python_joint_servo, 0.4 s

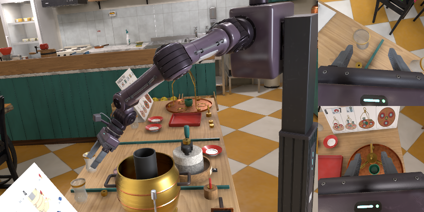R joints 76 64 -80 63 -45 18 -117, 680 -431 268, 61 36 -71, 51 -86 0, 44. L joints 49 83 -80 94 -35 -47 -34, 469 596 139, 37 60 -71, 85 -53 0, 80. Torso joints 817. Base. Camera -385 1242 651, 59 -75 -30, -80 -59 -10
right.servo_j([1.320, 1.109, -1.391, 1.099, -0.789, 0.323, -2.040])
right.gripper.move(0.044)
left.servo_j([0.858, 1.443, -1.402, 1.643, -0.619, -0.824, -0.600])
left.gripper.move(0.080)
torso.move(0.817)
base.move(0.000, 0.000, 0.000)

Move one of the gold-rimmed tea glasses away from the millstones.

right.servo_j([1.328, 1.234, -1.361, 1.250, -0.828, 0.299, -1.994])
left.servo_j([0.803, 1.424, -1.440, 1.580, -0.519, -0.805, -0.608])
